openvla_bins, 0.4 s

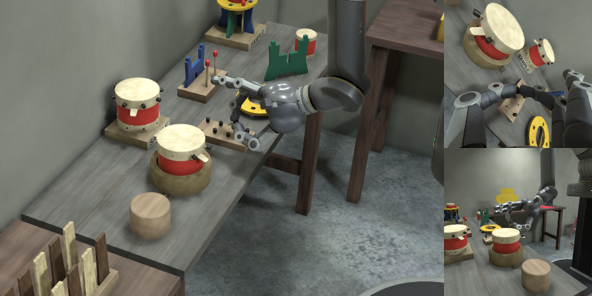R 25 -57 1652, -82 24 51, -17 -97 18, 3, tips 0 -15 157, 30 97 176, 0 12 159, -30 97 176. Camera 1021, 3 -81 -58

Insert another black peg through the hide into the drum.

117 134 116 72 74 131 0 128 128 128 128 128 128 128 128 128 128 128 128
